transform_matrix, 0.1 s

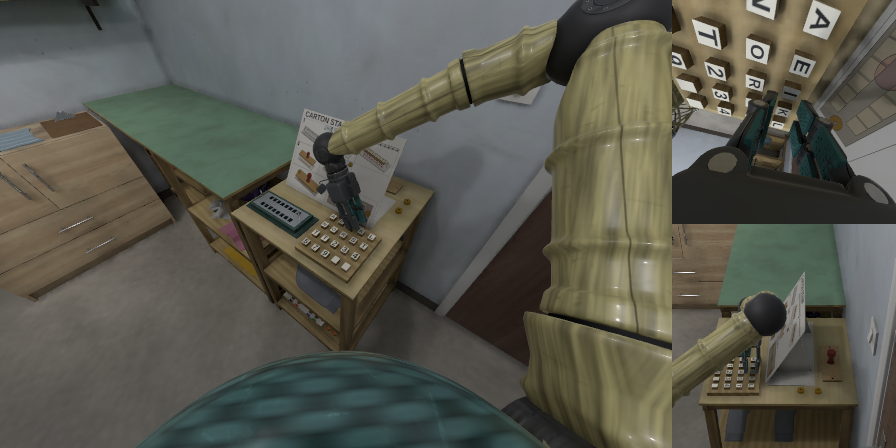R 627 -109 66, -28 -32 -90, 75 -67 0, 29. Head -5 46. Camera 131 -7 563, 70 -6 -71, -8 -100 0
matrix: 0.603 0.745 -0.283 0.627 0.673 -0.667 -0.320 -0.109 -0.427 0.002 -0.904 0.066; gripper: 0.029
head: -0.083 0.795

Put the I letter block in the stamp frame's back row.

matrix: 0.601 0.747 -0.283 0.628 0.674 -0.665 -0.323 -0.109 -0.429 0.004 -0.903 0.055
